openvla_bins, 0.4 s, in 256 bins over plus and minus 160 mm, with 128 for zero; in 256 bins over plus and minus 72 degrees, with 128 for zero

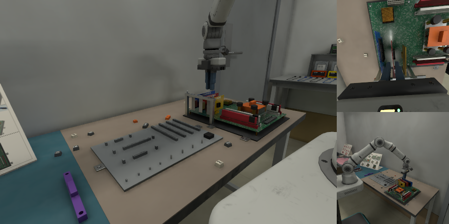R 183 -111 749, 3 95 32, 64 22 -74, 12. Base. Camera 268, -3 -95 -32

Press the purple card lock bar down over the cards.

87 137 80 128 108 121 62 128 128 128
